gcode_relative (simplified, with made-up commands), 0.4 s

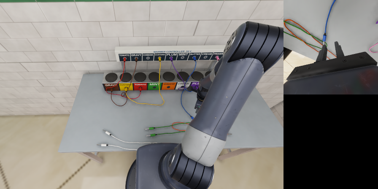R 392 -199 869, -7 -13 -99, 87 -49 0, 28. Base. Head 0 55. Camera 13 153 1571, 57 0 -82, 0 -100 0

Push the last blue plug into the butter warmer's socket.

G91 G1 X-15.3 Y10.5 Z-22.8 A0.0 B0.1 C-27.7 S28.2
